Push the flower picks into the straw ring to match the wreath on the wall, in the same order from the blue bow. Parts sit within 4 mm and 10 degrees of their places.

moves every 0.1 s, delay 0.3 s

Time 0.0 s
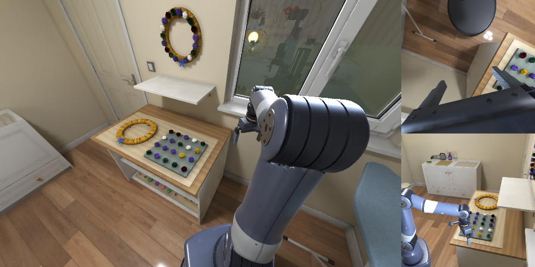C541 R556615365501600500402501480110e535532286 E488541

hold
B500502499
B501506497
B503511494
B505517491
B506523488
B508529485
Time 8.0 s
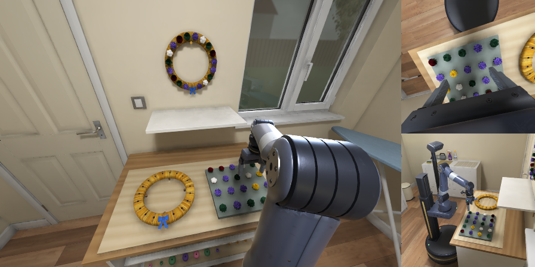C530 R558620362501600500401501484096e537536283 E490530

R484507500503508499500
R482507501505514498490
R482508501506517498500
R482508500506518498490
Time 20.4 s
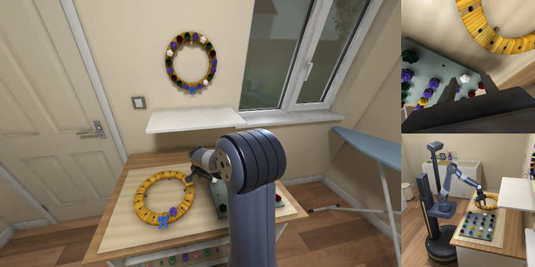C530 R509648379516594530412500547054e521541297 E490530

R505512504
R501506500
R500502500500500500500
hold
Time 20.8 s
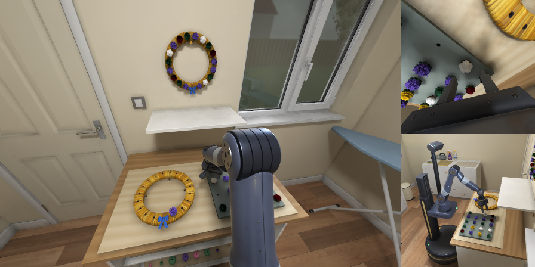C530 R520653389513594531408500538054e524545305 E490530

hold
hold
hold
R501500499
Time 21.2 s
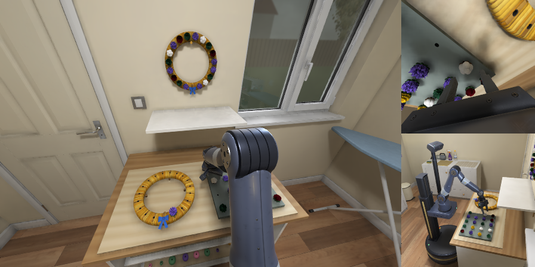C530 R520655390513594532407500538054e524545307 E490530

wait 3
R501503499
R501508498
R501513498
R501515499500500500491
R501513500
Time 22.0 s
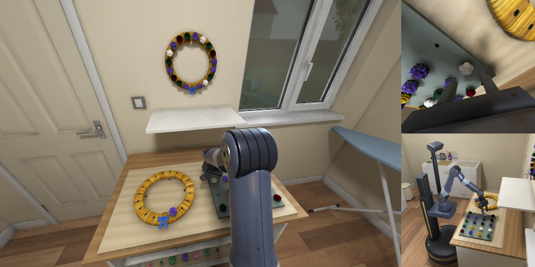C530 R520656389513594532407500538054e524546307 E490530

R501510500
hold
R500501499
hold
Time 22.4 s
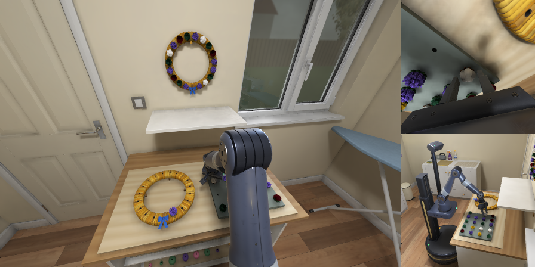C530 R521662389513594532407500538045e523548310 E490530

R500500499500500500491
hold
hold
R501499500500500500491
hold
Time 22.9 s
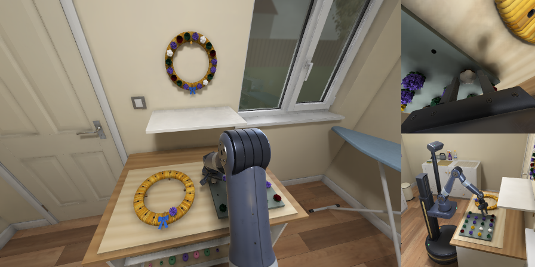C530 R521663389513594532407500538041e523548311 E490530

R501499500500500500491
hold
R500500499
hold
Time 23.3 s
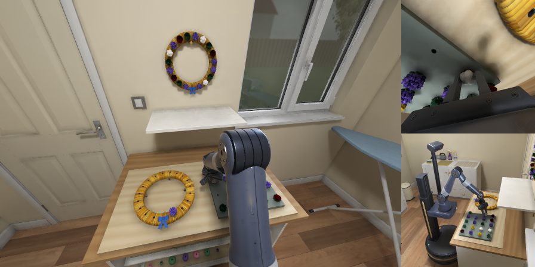C530 R521663389513594531407500538035e523548311 E490530

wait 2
R501493500
R500485500
R500473499
R498463497
R489460488
R478465479
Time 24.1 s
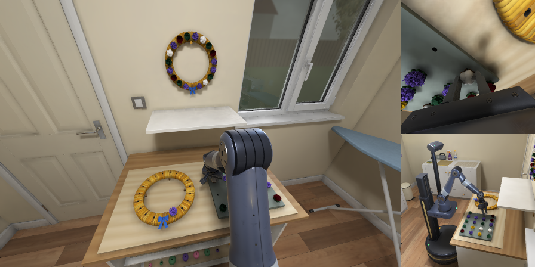C530 R521661389513594531407500538035e524547309 E490530

R469477470
R464490465
R463498464
R462499463
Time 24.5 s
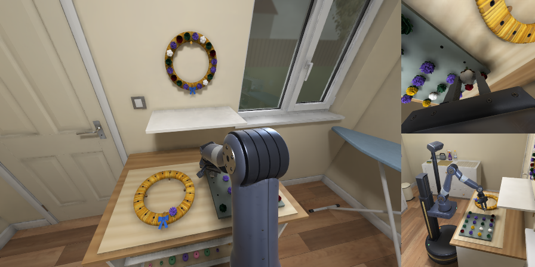C530 R517646386513594532407500538035e524541298 E490530

R462500464
R461501463
R462501464
R465503466
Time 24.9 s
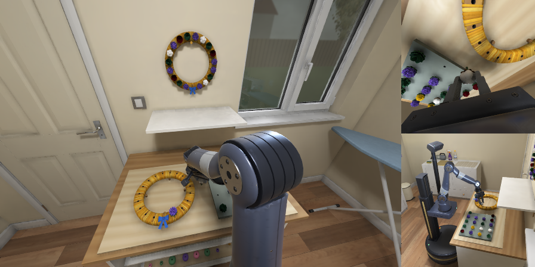C530 R500642370513594532407500538035e521538288 E490530

R471510471
R479516480
R488516490
R496512496
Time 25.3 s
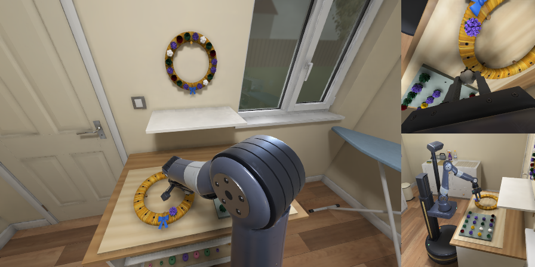C530 R483643355513594532407500538035e517537282 E490530

hold
hold
R501500500
hold
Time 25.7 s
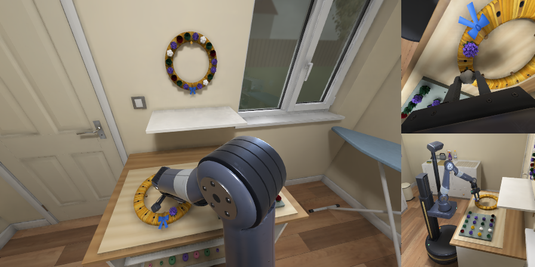C530 R477648349513594532407500538035e513538283 E490530

hold
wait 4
R502505499
R502511499
R502513499
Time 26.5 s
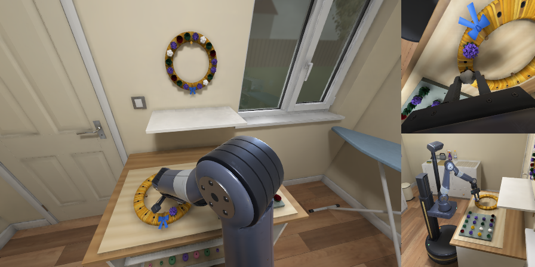C530 R476650349513594531407500538035e513538284 E490530

R501512500
R501512500
R501513500
R501514500
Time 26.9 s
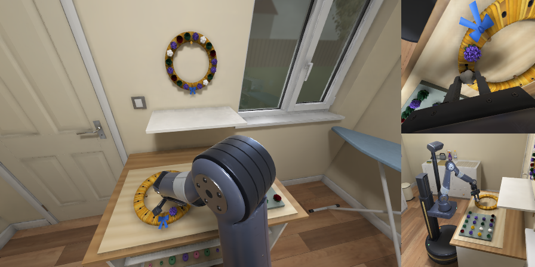C530 R477654349513594531407500538035e511539285 E490530

R501517500
R501517500
R501514500
R501510500
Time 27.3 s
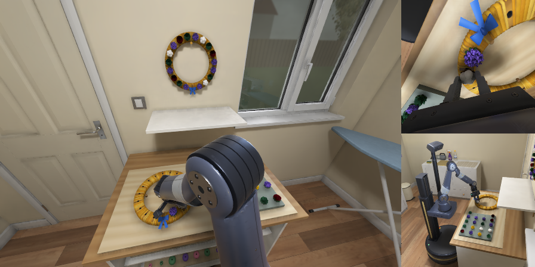C530 R477659349513594532407500538035e508541288 E490530

hold
hold
R501503499
R501500499499500500512
